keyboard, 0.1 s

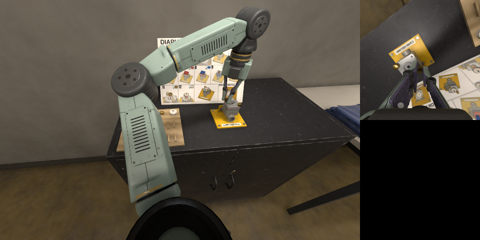R 194 313 450, -1 100 0, -90 -1 44, 10. Camera 423, 0 71 71, 100 0 0

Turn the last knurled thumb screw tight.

> e11 x10
